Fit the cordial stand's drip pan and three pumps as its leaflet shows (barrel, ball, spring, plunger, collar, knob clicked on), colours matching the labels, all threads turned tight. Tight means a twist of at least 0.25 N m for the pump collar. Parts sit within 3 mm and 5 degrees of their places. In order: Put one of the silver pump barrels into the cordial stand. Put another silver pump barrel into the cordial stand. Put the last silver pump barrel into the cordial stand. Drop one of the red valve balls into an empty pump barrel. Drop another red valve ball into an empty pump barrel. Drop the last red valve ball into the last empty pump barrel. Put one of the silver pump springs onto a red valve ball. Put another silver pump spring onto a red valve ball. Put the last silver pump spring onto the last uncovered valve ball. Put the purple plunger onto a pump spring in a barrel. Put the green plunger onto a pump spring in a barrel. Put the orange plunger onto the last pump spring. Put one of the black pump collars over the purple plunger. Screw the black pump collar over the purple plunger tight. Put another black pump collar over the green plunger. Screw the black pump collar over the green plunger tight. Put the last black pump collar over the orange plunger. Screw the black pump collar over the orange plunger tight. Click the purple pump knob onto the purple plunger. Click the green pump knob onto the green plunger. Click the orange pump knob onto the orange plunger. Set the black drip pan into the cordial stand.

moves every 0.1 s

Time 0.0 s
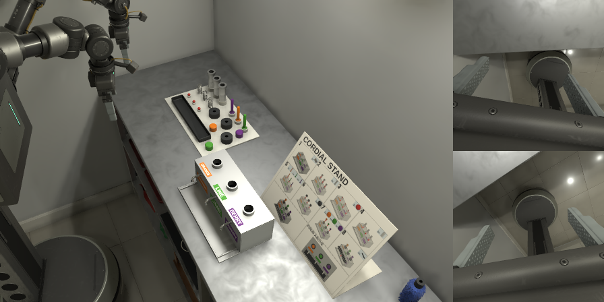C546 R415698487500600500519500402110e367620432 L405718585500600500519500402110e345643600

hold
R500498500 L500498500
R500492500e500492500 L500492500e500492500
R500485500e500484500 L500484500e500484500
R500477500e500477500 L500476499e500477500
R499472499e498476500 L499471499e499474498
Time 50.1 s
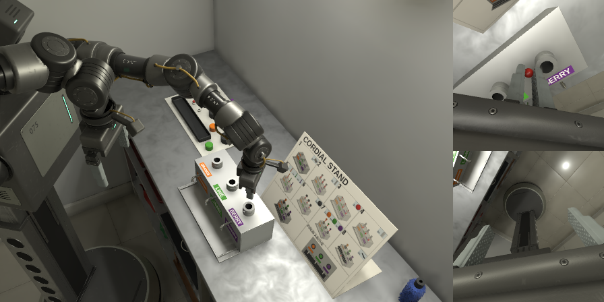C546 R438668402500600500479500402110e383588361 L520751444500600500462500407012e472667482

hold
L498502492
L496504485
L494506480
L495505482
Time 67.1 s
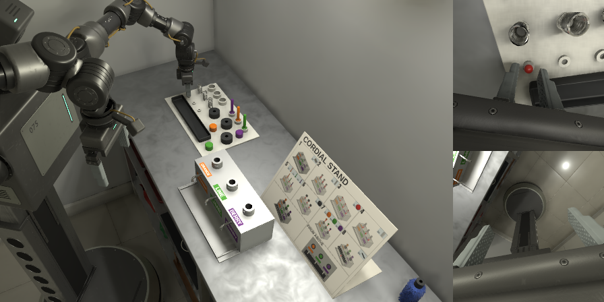C546 R438668402500600500479500402110e383588361 L458787616500600500508500400028e410679607

L500510500
L500504500
hold
hold
L500500500500500500472
hold
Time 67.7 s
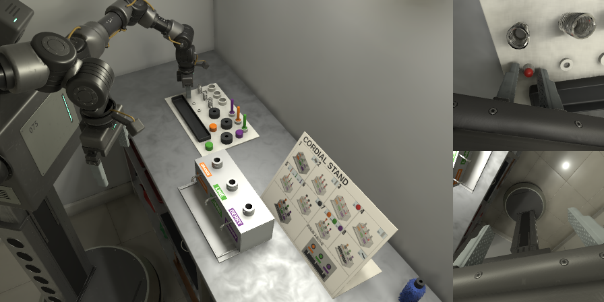C546 R438668402500600500479500402110e383588361 L458789616500600500508500400028e412679606

hold
hold
hold
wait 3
L500490499
L503480496500501500500
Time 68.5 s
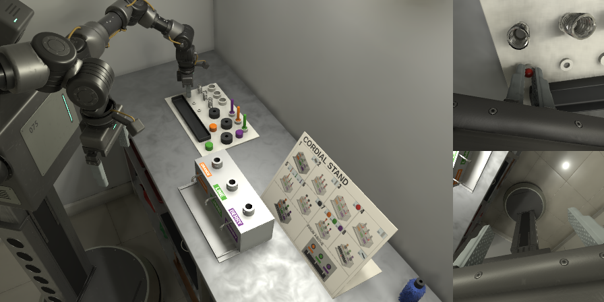C546 R438668402500600500478500402110e383588361 L458788616500600500508500400012e411679607

L513472486500503500500
L523472475500505500500
L533473465500508500500
L537476458500509500500
L538479453500510501500
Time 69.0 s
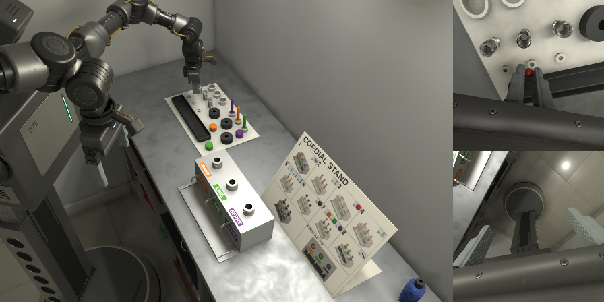C546 R438668402500600500479500402110e383588361 L469775604501600500499500400012e415677605

L536482451500510501500
L534483450500511500500
L532484448500511500500
L530485446500511500500
L528486444500511500500
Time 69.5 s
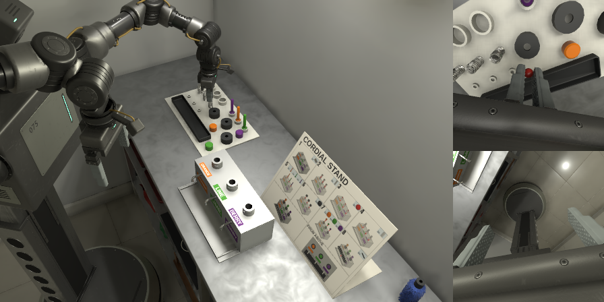C546 R438668402500600500479500402110e383588361 L485767580500600500481500402012e433674597

L525487443500511500500e536490476
L522487442500511500500e536489473
L519487441499511500500e535488471
L516488440499510500500e533493470
L514489439499511500500e533492467
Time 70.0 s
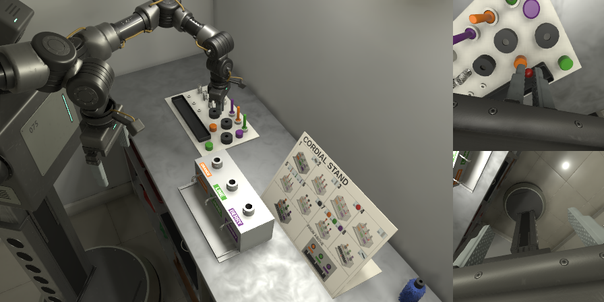C546 R438668402500600500478500402110e383588361 L495761552500600500464500407012e449669584

L511490438500511500500e532493465
L509489438500511500500e531487462
L506490437500510500500
L503489437500510500500e527487459
L500490437500510500500e525486457
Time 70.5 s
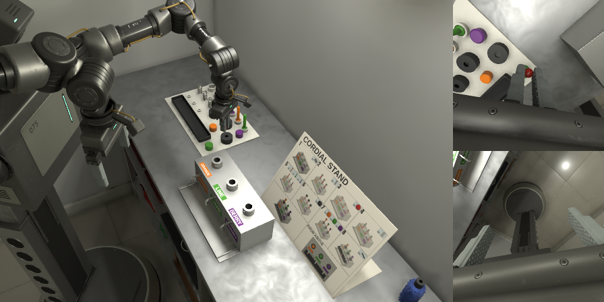C546 R438668402500600500479500402110e383588361 L499756522500600500449500414012e464665566

L498491438500511500500e523485454
L496492438499510500500e520488455
L494492439499510500500
L492492441499509500500
L492494452500508500500
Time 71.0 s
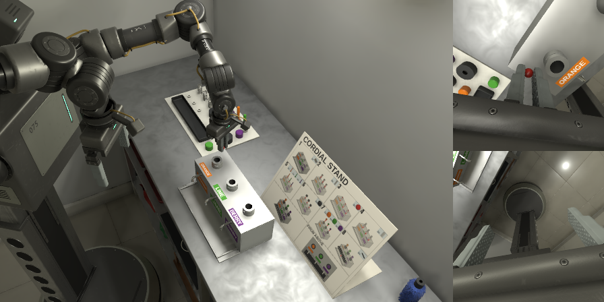C546 R438668401500600500478500402110e383588361 L497752493500600500435500424012e473660544

L493496466500505500500
L496498482500503500500
hold
L500500500
hold
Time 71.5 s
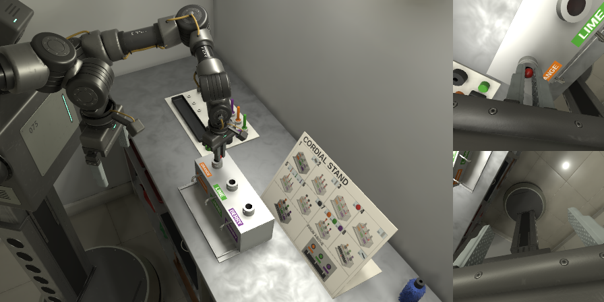C546 R438668402500600500479500402110e383588361 L495751484500600500431500427012e475660537

hold
L495503503
L491507506
L491509506
L496508504
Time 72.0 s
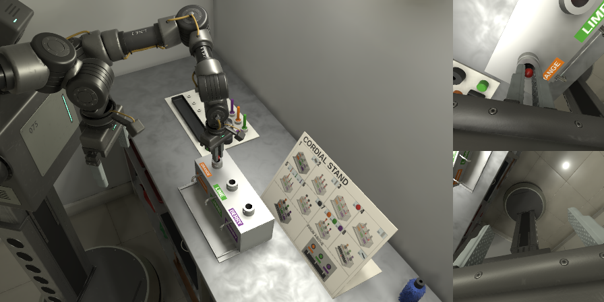C546 R438668401500600500478500402110e383588361 L493753486500600500431500427012e475661539

L499507501
L500506500500500500516
L500504499
hold
hold
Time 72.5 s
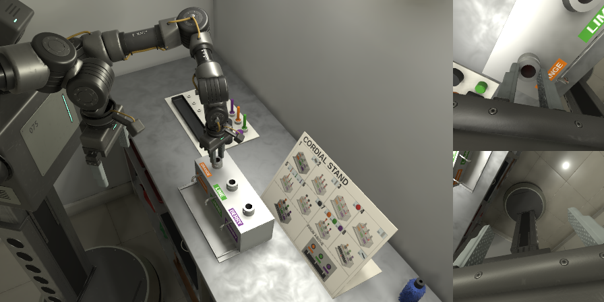C546 R438668401500600500478500402110e383588361 L493756486500600500431500427028e475663539

hold
hold
hold
L500500500
hold
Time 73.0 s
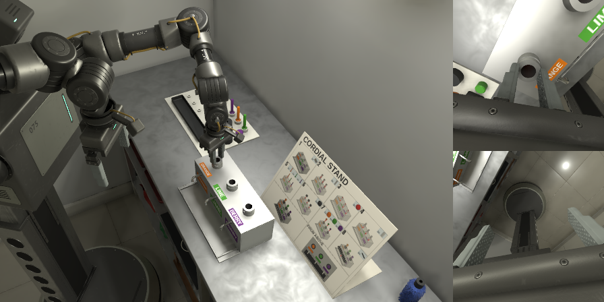C546 R438668401500600500479500402110e383588361 L493756486500600500431500427028e475663539

hold
hold
L500491501500500500504
L501483505500499500500
L504479516500497500500
L506484531500495500500e490488525
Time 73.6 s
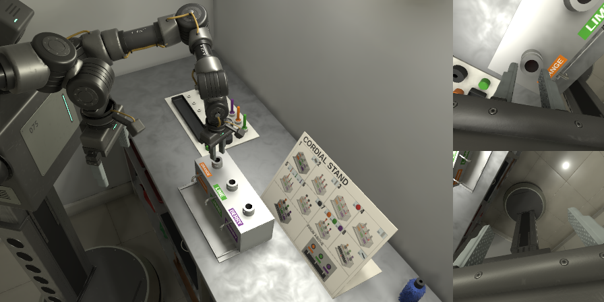C546 R438668401500600500479500402110e383588361 L493751488500600500432500426032e474660541

L509491545500493500500e486492536
L510497555500491500500e483497542
L509503560500490501500e481504545
L508506561500490501500e480505542
L505509561500490500500
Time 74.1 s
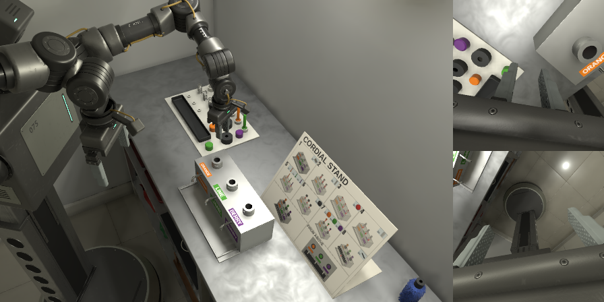C546 R438668402500600500479500402110e383588361 L497750513500600500443500418032e466659560

L504510559500490499500
L501511560501490500500
L499512560501490500500
L497513560500490500500
L495515559500489500500e475508529
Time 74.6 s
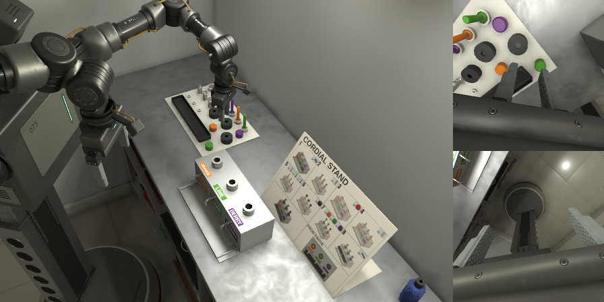C546 R438668402500600500478500402110e383588361 L498755541500600500458500409032e455664578

L492515559500489500500
L491514557501490499500
L488515558501490500500
L486516557501490500500
L484517556500489500500
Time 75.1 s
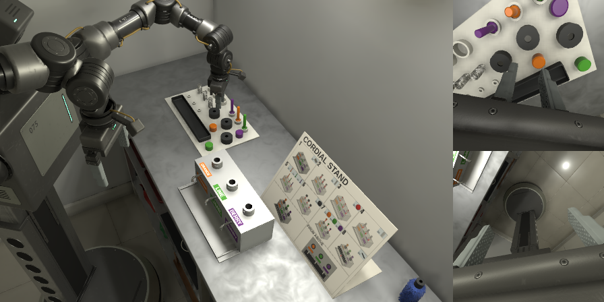C546 R438668401500600500478500402110e383588361 L494762569500600500474500403032e443669590

L482517555500489499500
L480517554500490500500
L480516550500491500500
L482513540501492500500
L486510529501494500500
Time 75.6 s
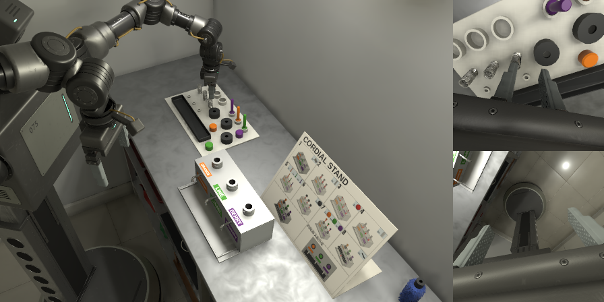C546 R438668402500600500479500402110e383588361 L485770594500600499490499401032e431674598

L493505515
L497502506
hold
hold
hold
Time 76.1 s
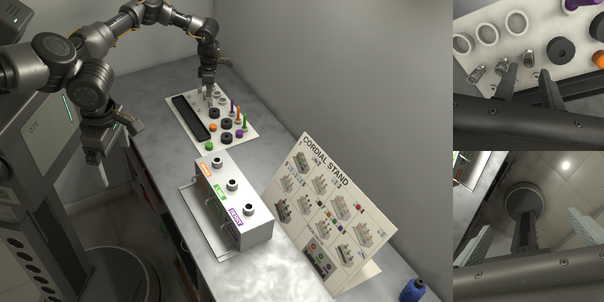C546 R438668401500600500478500402110e383588361 L483772598500600500492500400032e429675599

L500508500
L500516500
L500522500
L501521500
L500516500
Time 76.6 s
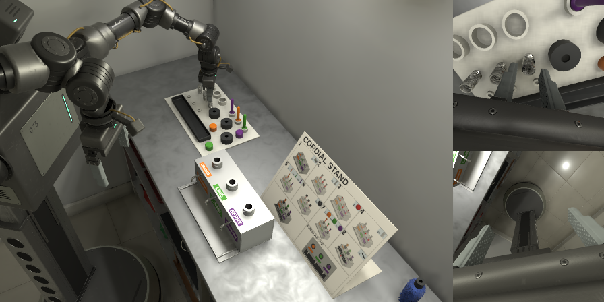C546 R438668402500600500479500402110e383588361 L483779598500600500492500400032e431677598

L499510500
L499504499
hold
L500500500
L500500500500500500468
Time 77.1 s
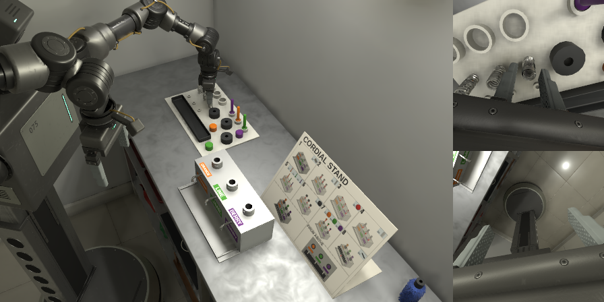C546 R438668402500600500479500402110e383588361 L483781598500600500492500400032e432678598

hold
hold
hold
hold
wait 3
L500489500
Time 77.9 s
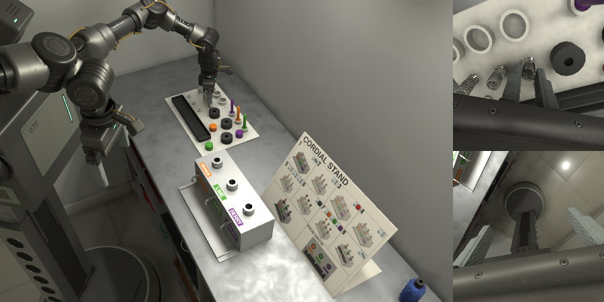C546 R438668402500600500479500402110e383588361 L483781598500600500492500400020e432678598

L500478499
L502469495
L503467488
L507469473500501500500
L510472458500503500500
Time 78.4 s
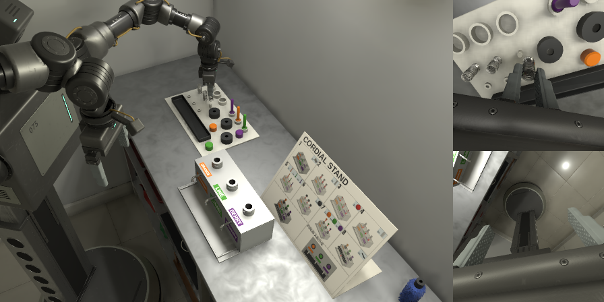C546 R438668402500600500479500402110e383588361 L485768591500600500491500400020e429674599

L513476447e518488489
L514479442500504501500
L515481441500504500500
L514484440499504500500
L515485440499503500500
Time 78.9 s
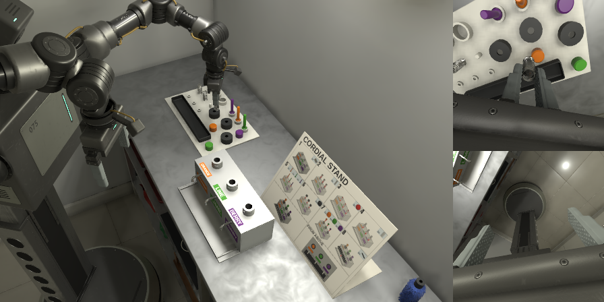C546 R438668401500600500479500402110e383588361 L491758564500600500486500401020e440670593

L514486440499503501500e534488471
L514487439500504500500e535484467
L515487439500504500500e535481463
L515488439500503500500e533484462
L514489439500503500500e532488459
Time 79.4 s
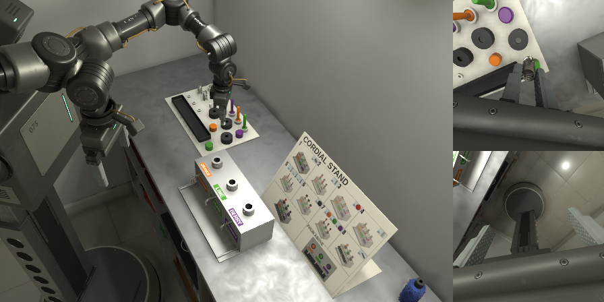C546 R438668401500600500479500402110e383588361 L498752535500600501480501402020e456663577

L514490439499504500500e530491457
L515490439499504500500
L515491440500504500500e526487451
L514491439500503500500e524484446
L514491439500503500500
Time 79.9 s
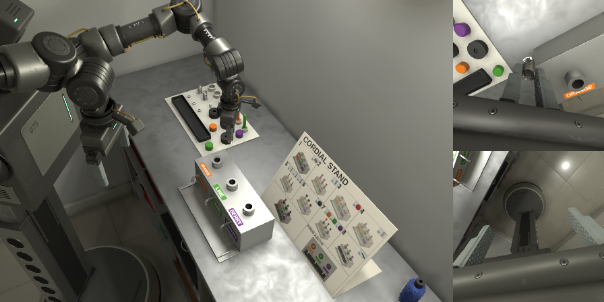C546 R438668402500600500479500402110e383588361 L505748506500600500474500403020e469657554

L514491439500503500500
L515492438500504500500
L515492438499504499500
L515493439499504499500e509496440
L514493439500504499500
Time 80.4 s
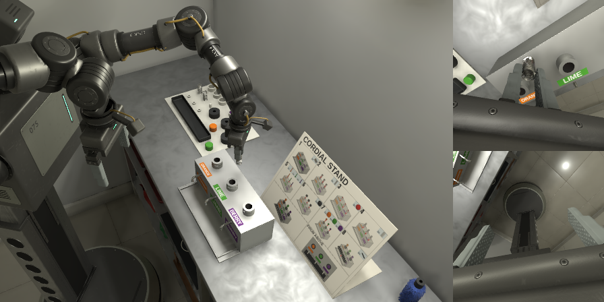C546 R438668402500600500479500402110e383588361 L512744477500600500469500405020e476655527

L514493439500504500500
L514495438500503500500
L514496439500503500500
L514498443500503499500
L511500454500503499500
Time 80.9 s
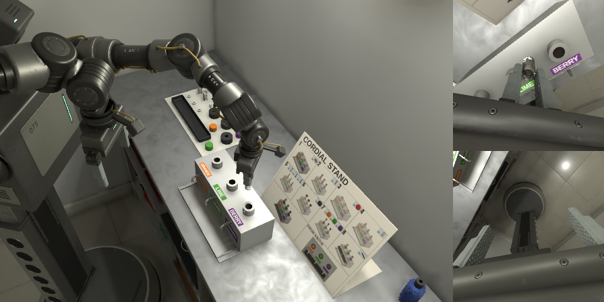C546 R438668401500600500478500402110e383588361 L518742449499600500463500407020e474658493

L508502467500502499500
L504502482
hold
L501500500
hold
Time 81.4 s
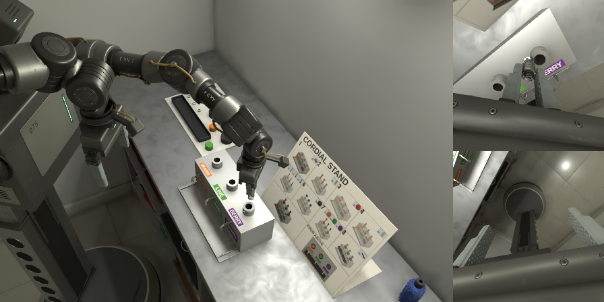C546 R438668402500600500479500402110e383588361 L519743442500600500462500407020e471662479

hold
hold
hold
hold
hold
L500500501
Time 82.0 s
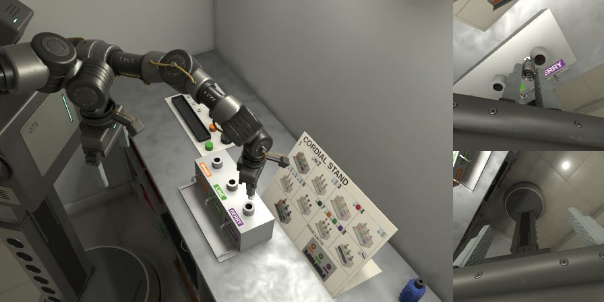C546 R438668401500600500479500402110e383588361 L519743442500600500462500407020e471662479

hold
L499501498
L497503492
L496504488
L495505486
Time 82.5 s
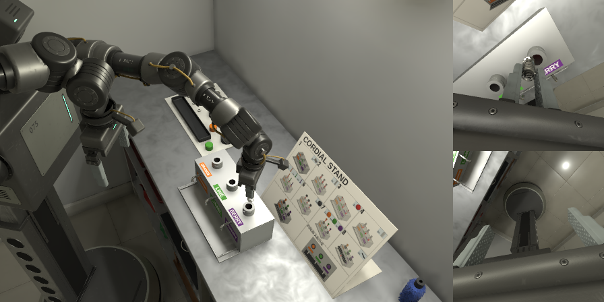C546 R438668402500600500479500402110e383588361 L519744440500600500462500407020e470663477

L496505489
L497506493
L499506498
L500506501
L500505501
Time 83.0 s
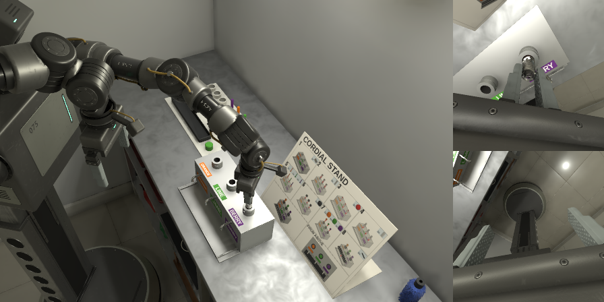C546 R438668401500600500479500402110e383588361 L518747437500600500462500407020e469665474

L500505500
L500504500
L500503500
hold
L500500500
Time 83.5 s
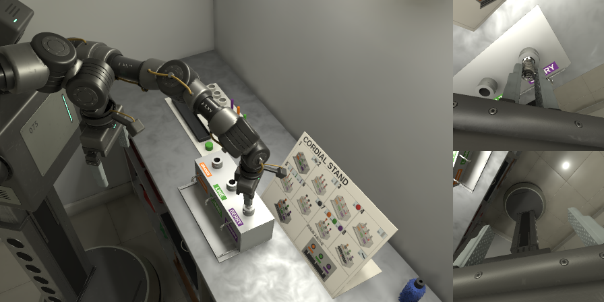C546 R438668401500600500479500402110e383588361 L518748437500600500462500407020e469666474

hold
L500501500
L500508500
L500516500
L500519500
L500516500500500500513e501506501
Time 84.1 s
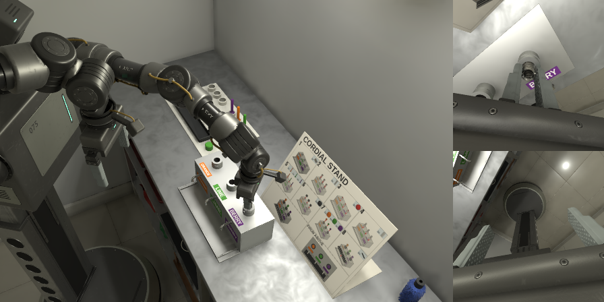C546 R438668401500600500479500402110e383588361 L518754437500600500462500407020e469670474

L500510500e501502501
Le501500501
hold
hold
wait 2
L500492502
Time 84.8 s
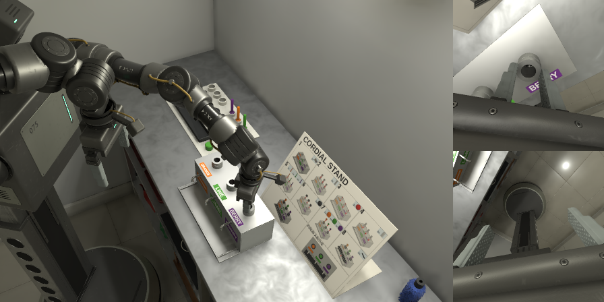C546 R438668401500600500479500402110e383588361 L518756437500600500462500407033e469670474

L499484506
L497480519500499500500
L494484534500498500500
L492489549500496500500
L491494557499496500500
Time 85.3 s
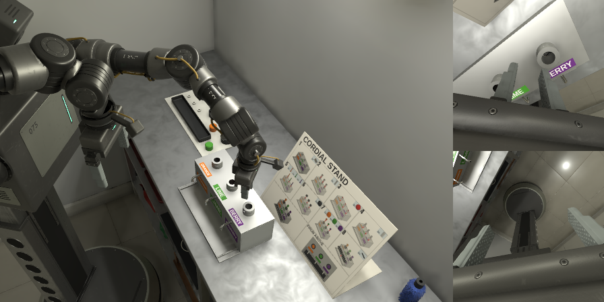C546 R438668401500600500478500402110e383588361 L516749448500600501465501407033e475662491

L490499562499496500500
L489502562500496501500
L488504561500496501500e501496564
L488505560500496501500e497496560
L487506561500496500500
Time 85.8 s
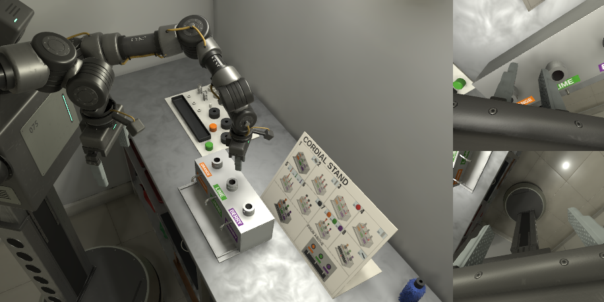C546 R438668401500600500478500402110e383588361 L511750477500600500471500404033e477659524

L487507561500496500500
L487507561500495500500
L487507561500495501500
L486508561501496501500e482503551
L486508560501496500500e479502550
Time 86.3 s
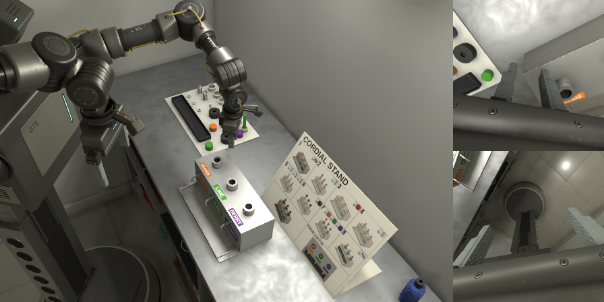C546 R438668402500600500479500402110e383588361 L505753506500600500478500402033e471661551

L486508560500496500500e477503547
L486509560500496500500
L485510560500496501500
L485510560500496500500
L484510559500496500500
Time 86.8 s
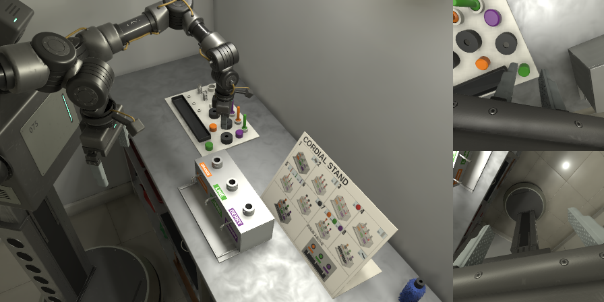C546 R438668402500600500479500402110e383588361 L499758535500600500484500401033e459664573

L484510559501496500500
L484510559501495500500e469506532
L484510559500495500500e467505531
L483510558500496500500
L482510558500496500500
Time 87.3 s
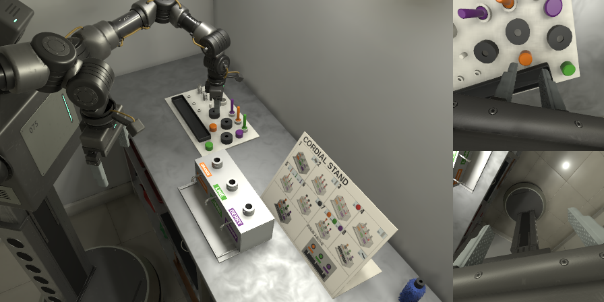C546 R438668401500600500479500402110e383588361 L491763563500600500491500400033e443667590

L482510559501496500500
L482511559500496500500
L482511558500496500500
L482511558500496500500
L482511557501496500500
